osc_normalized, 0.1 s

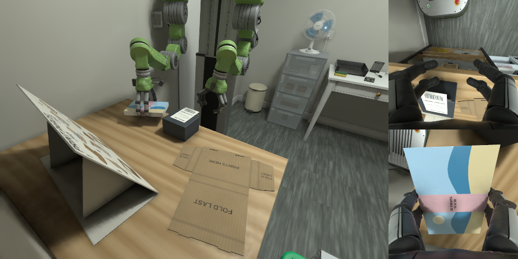R 512 -92 60, 4 5 -100, 92 39 6, 123, tips 18 -70 147, 18 69 147, -18 69 147, -18 -69 147. L 378 171 69, 11 -16 -98, 10 98 -15, 65, tips 18 46 146, 18 -35 137, -18 -35 137, -18 35 137. Base. Camera 1096 451 468, -74 -37 -56, -47 88 3

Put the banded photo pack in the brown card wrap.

[-0.023, 0.010, 0.023, 0.005, -0.022, 0.181, -0.72, 0.000, 0.000, 0.000, 0.000, 0.000, 0.000, 0.000, 0.000, 0.000, 0.000, 0.000, 0.000, 0.003, 0.000, 0.003, 0.013, -0.008, 0.000, 0.21, 0.000, -0.018, -0.023, 0.000, 0.000, 0.000, 0.000, 0.000, 0.000, 0.000, 0.000, 0.000, 0.000, 0.000, 0.000]
